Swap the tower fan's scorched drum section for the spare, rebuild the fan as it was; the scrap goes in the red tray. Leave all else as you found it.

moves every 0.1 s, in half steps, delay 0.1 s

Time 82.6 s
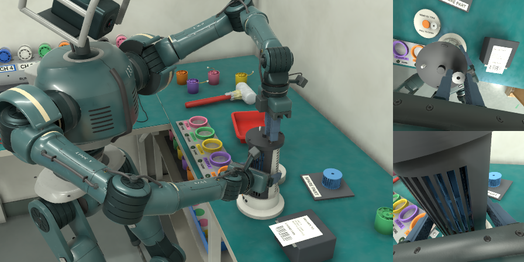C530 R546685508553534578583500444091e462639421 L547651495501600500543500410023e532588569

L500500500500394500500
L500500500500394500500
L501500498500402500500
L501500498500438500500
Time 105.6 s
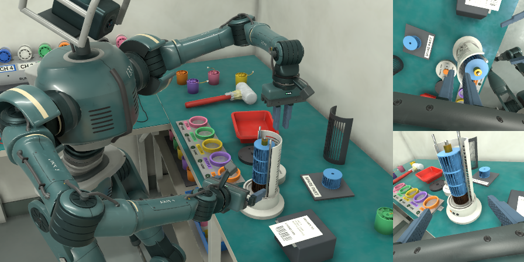C530 R529679483553534577583500444110e443632399 L555651507500600500404499473018e535605580

L502530501501500498500
L502534501
L500530500
L500526500
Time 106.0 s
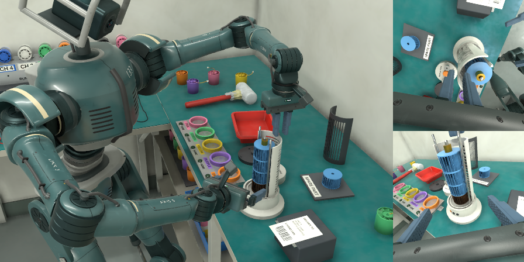C530 R529679483553534577583500444110e443632399 L555658507500600500404500473018e536607581

L500522500
L500514500
hold
hold
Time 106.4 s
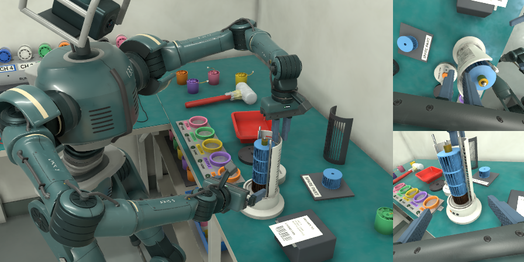C530 R529679483553534577583500444110e443632399 L555661507500600500404500473018e536608581

L500500500500500500494
hold
L500500500500500500496
hold
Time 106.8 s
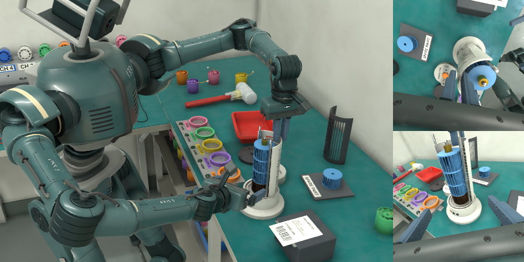C530 R529679483553534577583500444110e443632399 L555661507500600500404500473007e536608581

L500500500500500500497
hold
hold
hold
L500498500500500500497
